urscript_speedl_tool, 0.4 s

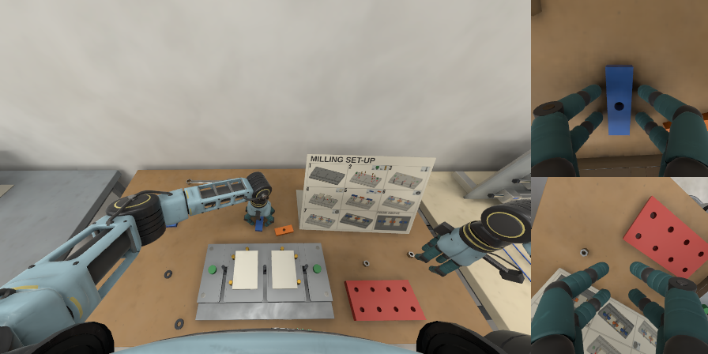R 447 510 142, 0 100 0, -82 0 -57, 22, tips 19 -19 131, 19 19 131, -19 19 131, -19 -19 131. L -24 653 330, 0 100 0, 100 0 -8, 40, tips 19 28 131, 19 -28 131, -19 -28 131, -19 28 131. Base. Head 0 50. Camera 668, 0 76 65, 100 0 0

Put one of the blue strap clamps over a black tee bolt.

speedl(in_tool([0.000, 0.000, 0.000, 0.00, 0.00, 0.00]), a=5) # right
rq_move(204) # right
set_thumb([0.000, 0.000, 0.000]) # right
set_index([0.000, 0.000, 0.000]) # right
set_middle([0.000, 0.000, 0.000]) # right
set_ring([0.000, 0.000, 0.000]) # right
speedl(in_tool([0.000, 0.000, 0.000, 0.00, 0.00, 0.00]), a=5) # left
rq_move(233) # left
set_thumb([0.000, -0.033, 0.000]) # left
set_index([0.000, 0.030, 0.000]) # left
set_middle([0.000, 0.030, -0.001]) # left
set_ring([0.000, -0.030, -0.001]) # left
set_base([0.000, 0.000, 0.000])
set_head([0.00, 0.00])
